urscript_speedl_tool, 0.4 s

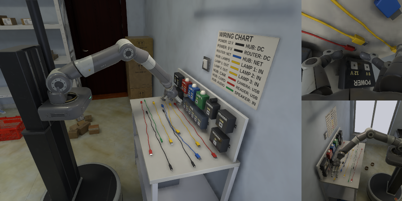R 201 649 1258, 34 86 37, -67 -5 74, 45, tips 0 -35 158, 30 124 157, 0 33 160, -30 121 160. Camera 671, 0 45 89, 100 1 0

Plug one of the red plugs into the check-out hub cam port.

speedl(in_tool([0.022, 0.000, 0.038, 0.00, 0.00, 0.00]), a=5)
rq_move(181)
set_thumb([0.000, 0.000, 0.000])
set_index([0.000, -0.005, 0.005])
set_middle([0.000, 0.000, 0.000])
set_ring([0.000, 0.000, 0.000])
